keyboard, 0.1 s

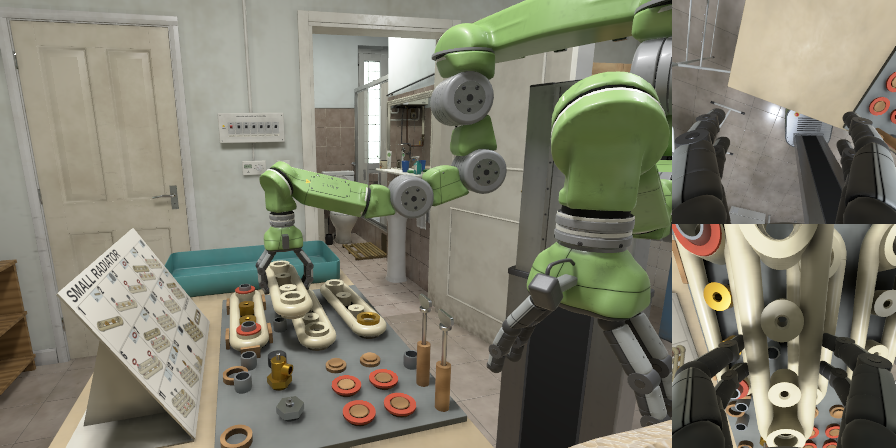R -131 345 912, 1 100 0, 97 -1 25, 79, tips 19 -48 147, 18 47 146, -18 47 147, -18 -48 147. L 232 247 348, 0 100 0, -57 0 82, 126, tips 18 74 147, 18 -74 147, -18 -74 147, -18 74 147. Base. Camera 458, 0 21 98, 100 2 0

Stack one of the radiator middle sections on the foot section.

R> a20 s1 x15
